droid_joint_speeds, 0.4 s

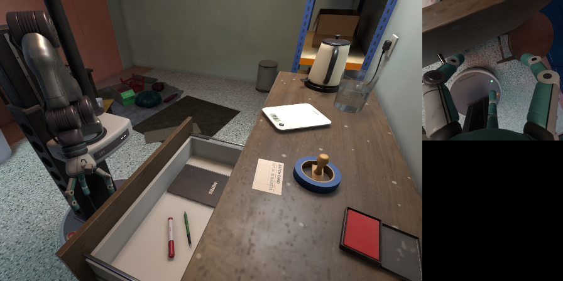R joints 40 12 145 -3 99, 298 -202 148, 33 -28 -90, -75 -66 -7, 94, tips 0 -54 123, 47 27 123, -46 27 123. Torso joints 415. Camera 785 -433 654, -33 73 -60, 91 41 -1

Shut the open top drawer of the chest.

[0.01, 0.02, -0.01, 0.01, -0.02, 0.21, 0.000, 0.000, 0.000, 0.000, 0.000, 0.000, 0.000, 0.000, 0.000, 0.000]
